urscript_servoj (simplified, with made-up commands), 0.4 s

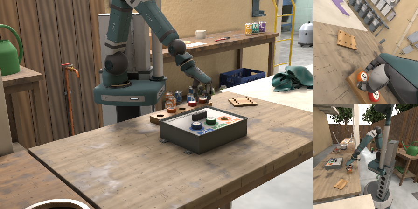R joints -66 7 131 5 -2, 237 424 41, 2 0 -100, 38 92 0, 16, tips 15 25 124, 16 68 125, 7 44 70. Torso joints 491. Base. Camera 1771 571 511, -93 -21 -30, -21 98 -3
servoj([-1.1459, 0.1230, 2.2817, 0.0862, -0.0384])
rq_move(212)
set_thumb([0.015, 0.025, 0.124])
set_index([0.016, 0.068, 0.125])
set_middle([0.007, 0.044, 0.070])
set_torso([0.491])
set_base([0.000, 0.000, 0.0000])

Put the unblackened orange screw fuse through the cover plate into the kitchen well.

servoj([-1.1464, 0.0975, 2.2718, 0.1210, -0.0380])
rq_move(251)
set_thumb([0.016, 0.034, 0.122])
set_index([0.017, 0.059, 0.123])
set_middle([0.007, 0.044, 0.065])
